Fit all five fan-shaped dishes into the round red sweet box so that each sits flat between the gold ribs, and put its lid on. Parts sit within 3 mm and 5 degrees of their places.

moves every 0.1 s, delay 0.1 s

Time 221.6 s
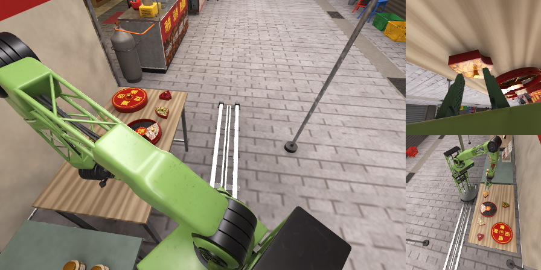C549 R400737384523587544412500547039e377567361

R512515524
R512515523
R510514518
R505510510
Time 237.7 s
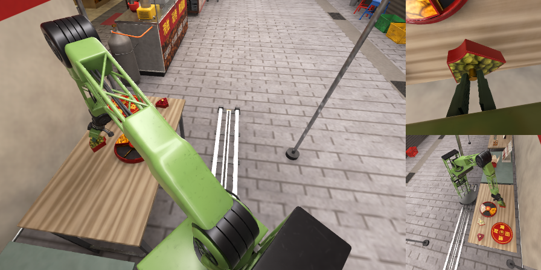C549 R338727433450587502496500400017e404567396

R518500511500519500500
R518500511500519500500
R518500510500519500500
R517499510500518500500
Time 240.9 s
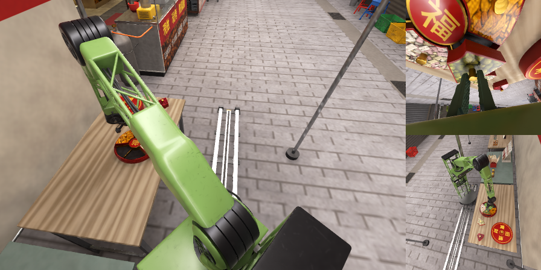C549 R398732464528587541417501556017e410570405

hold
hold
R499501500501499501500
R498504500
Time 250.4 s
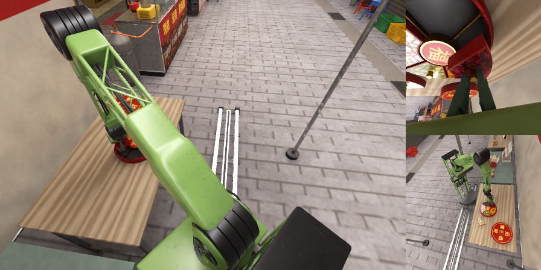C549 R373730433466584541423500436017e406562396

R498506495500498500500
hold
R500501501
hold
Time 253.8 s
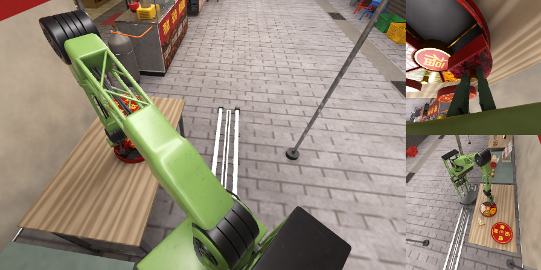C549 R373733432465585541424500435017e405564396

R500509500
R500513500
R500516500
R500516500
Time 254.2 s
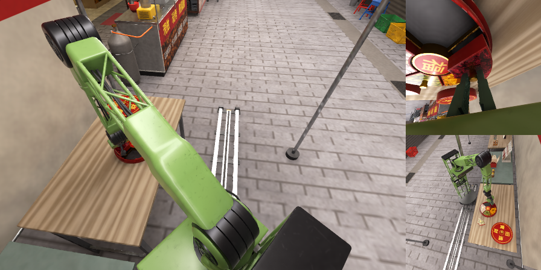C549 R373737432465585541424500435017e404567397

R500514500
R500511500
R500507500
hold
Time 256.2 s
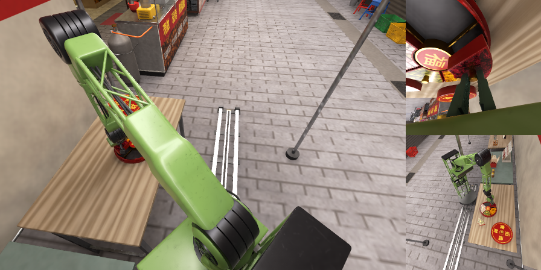C549 R373732432465585541424500435017e405564396

hold
R500501500
R500504500501499500500
R500509500
R500514500
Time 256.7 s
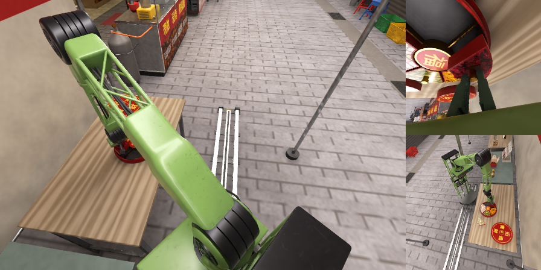C549 R373733432465584541424500435017e404566396

R500517500
R500518500
R499514500
R500511500
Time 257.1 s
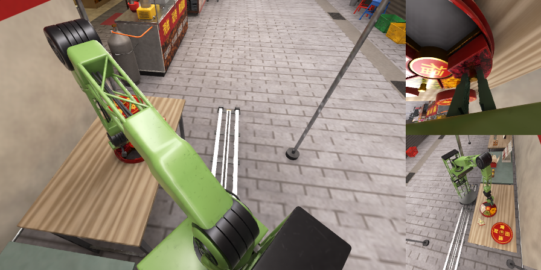C549 R373740432465584541424500435017e403571398

R500506500
R500503500
hold
hold
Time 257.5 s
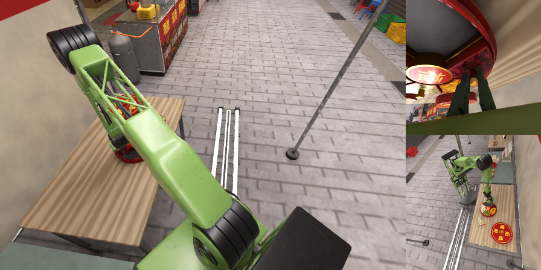C549 R372743432465584541424500435017e402574399

hold
R500500500500500500522
hold
hold
hold
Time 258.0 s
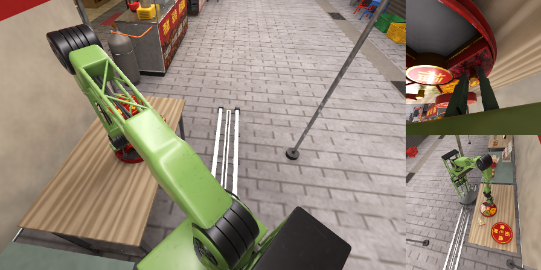C549 R372743432465584541424500435034e402574399

hold
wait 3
R500496500
R500491500
R501485500
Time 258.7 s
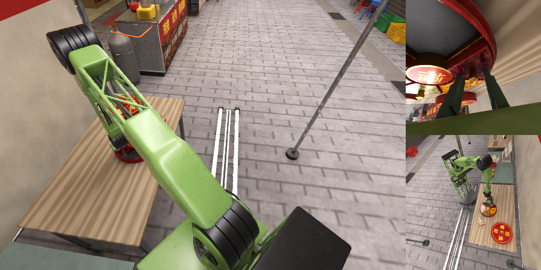C549 R373742432465584541424500435039e402573398

R502483502500501500500
R508484509499504500500
R515487518499507500500
R525492529500510499500
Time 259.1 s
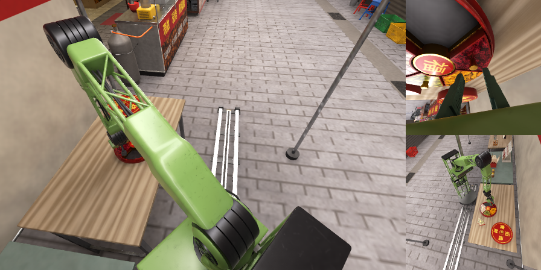C549 R375735435466584542422500438039e407566399

R532498536499513499500
R535501540499515500500
R536500541499516500500
R536500540499516499500
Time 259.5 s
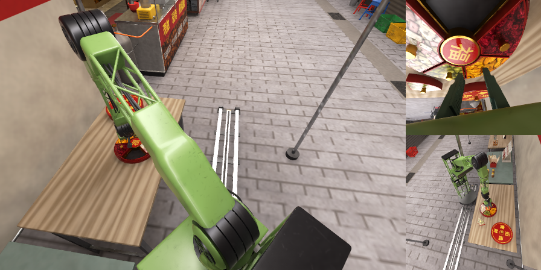C549 R386734448474585546413500451039e414566405

R535500540499515499500
R536501540499515499500
R536501540500516499500
R535503539500516500500
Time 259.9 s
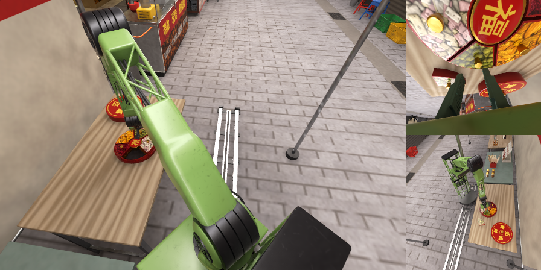C549 R402734465486586549404500473039e425566414

R533505537499514500500
R528504532499512500500
R522503525500510499500
R513502514500506499500
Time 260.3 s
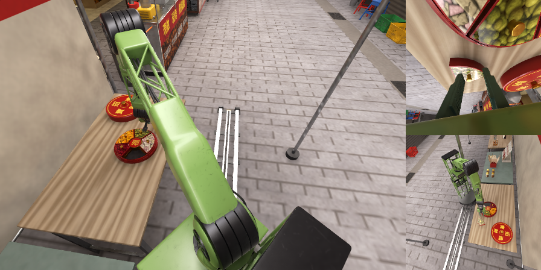C549 R417736482497587550400500495039e435570423

R506502507
hold
R500500500
hold
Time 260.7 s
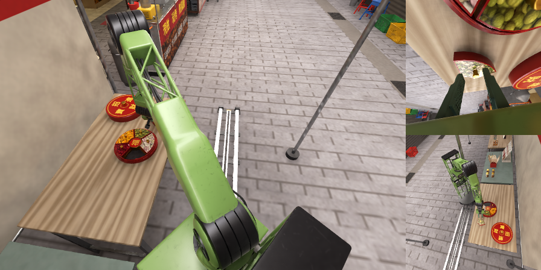C549 R419737485500587550400500499039e436571424

hold
R500502505
R500505512501501500500
R501511521
R500515527
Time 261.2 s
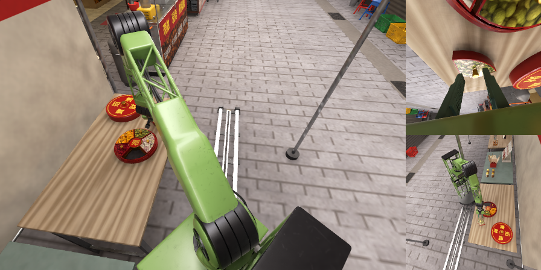C549 R419737488500587550400500499039e437572425

R500516526500500501500
R500514520
R500509511
R500505504
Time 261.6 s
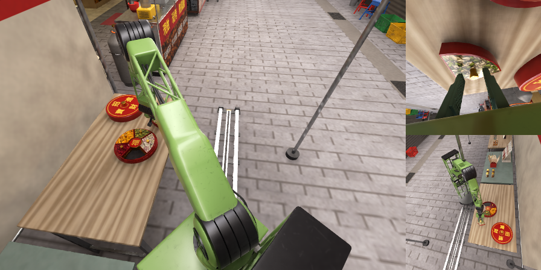C549 R419744498499587550400500500039e439582430

R500502501
hold
R499500500500500500461
hold
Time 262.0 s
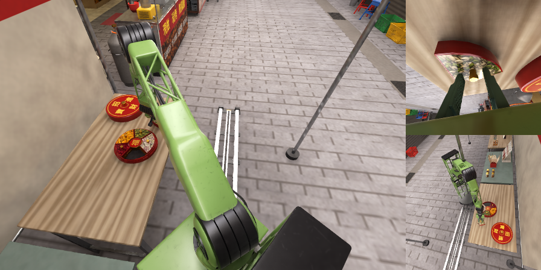C549 R419745499499586550400500500039e439582430

R500500500
hold
hold
hold
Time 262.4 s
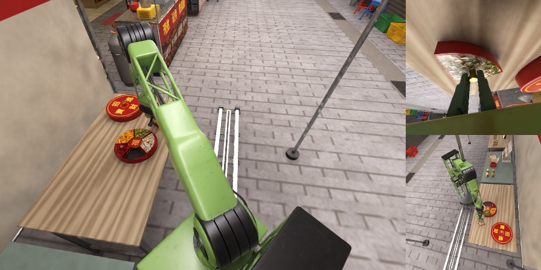C549 R419745499499587550400500500017e439582430

hold
hold
R500495499
R499489497500499500500
R496481490500496500500
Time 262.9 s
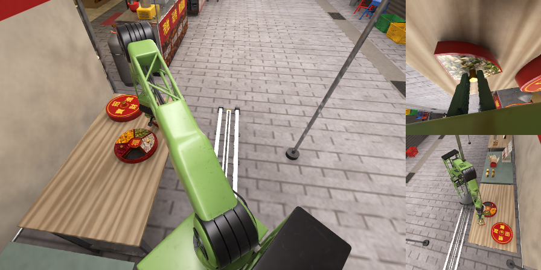C549 R419743498499586550400499499017e439580429

R493475480500493500500
R488471469500490500500
R486472460500487500500
R484476456500485500500
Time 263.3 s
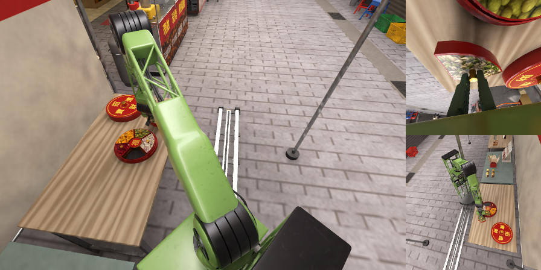C549 R415733489493586550401500487017e438571425

R483481455500484500500
R483489454499484500500
R484496454499485500500
R484500454500485500500
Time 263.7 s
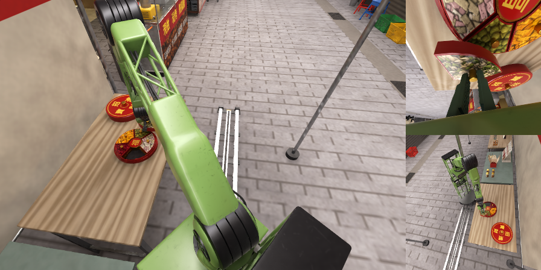C549 R408726469482586547406500465017e435560417

R483500455500484500500
R483500455500484500500
R483500455500484500500
R483501454499484500500
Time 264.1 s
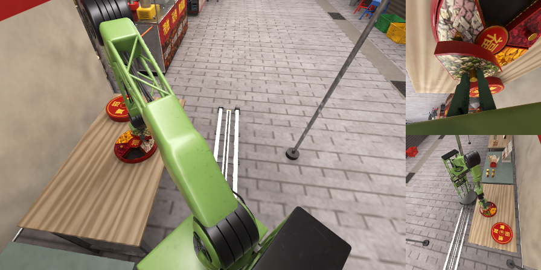C549 R401727447471586541419500442017e427557409

R484502454499485500500
R485505457500486500500
R486509461500487500500
R490511471500490500500
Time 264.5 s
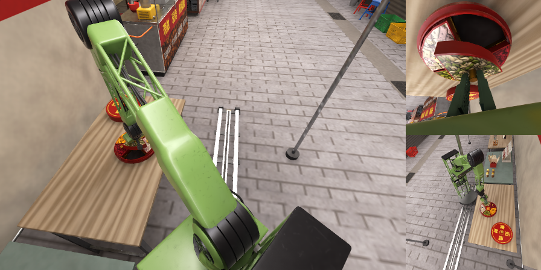C549 R395728431464586535431500428017e421557405

R494510481500493500500
R497507491
R499505497499499500500
hold
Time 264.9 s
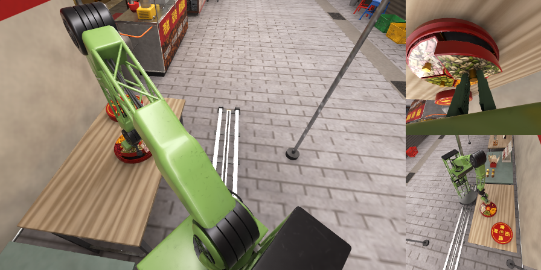C549 R392732423461586532437500422017e416561404

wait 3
R500500500
hold
hold
R501502499
R502504499501499501500
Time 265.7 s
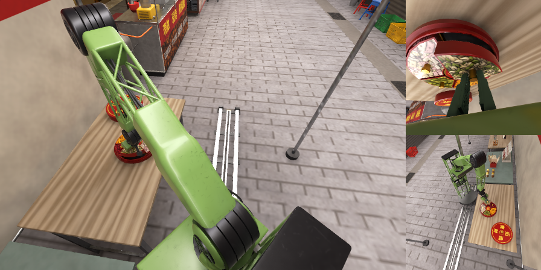C549 R392733423461587531438500422017e416562404

R502509500
R501514500
R500517500
R500517500
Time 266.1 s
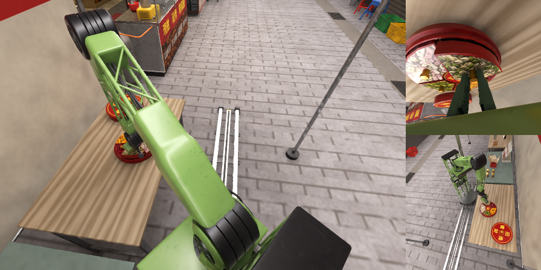C549 R393738423460586531438500421017e415568407

R500514501
R500511500
R500507500
R500503500
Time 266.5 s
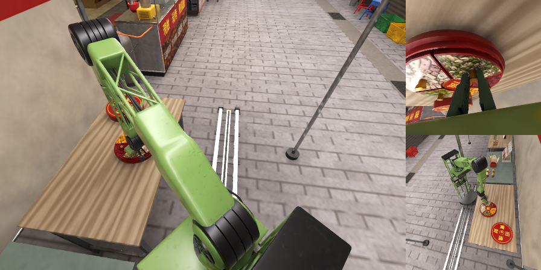C549 R393743423460586531438500421017e413572409

R500501500
hold
hold
R500501500500500500522
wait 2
